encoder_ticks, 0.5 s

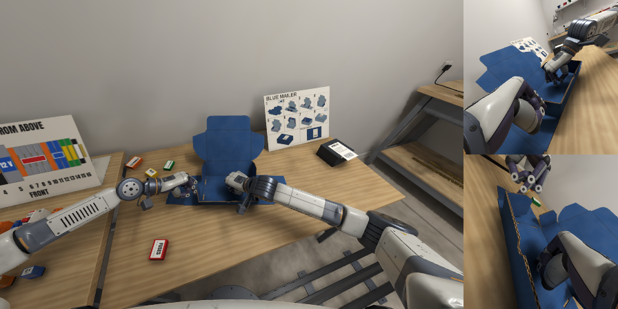R joints 41 34 -70 107 26 -43 24, 508 4 15, 23 14 -96, 61 75 26, 0, tips 21 43 81, 18 42 122, 6 43 74, -10 40 66, -23 38 60. L joints 26 63 -51 113 99 -26 -25, 459 148 73, 2 -49 -87, -67 64 -37, 0, tips 21 -44 80, 18 -46 124, 6 -43 75, -10 -40 66, -22 -39 59. Torso joints 681. Base. Head 0 45. Camera 130 0 615, 71 0 -71, 0 -100 0
2512,2431,1248,3268,2339,1556,2322,0,21,43,81,18,42,122,6,43,74,-10,40,66,-23,38,60,2346,2765,1473,3339,3171,1747,1769,0,21,-44,80,18,-46,124,6,-43,75,-10,-40,66,-22,-39,59,681,0,0,2048,2047,2560

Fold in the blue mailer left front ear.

2510,2432,1244,3260,2342,1559,2318,0,21,44,80,19,39,120,6,43,74,-10,40,66,-22,38,60,2363,2699,1414,3374,3027,1740,1870,0,21,-44,81,17,-49,125,6,-43,75,-10,-40,67,-22,-39,59,680,0,0,2048,2047,2560
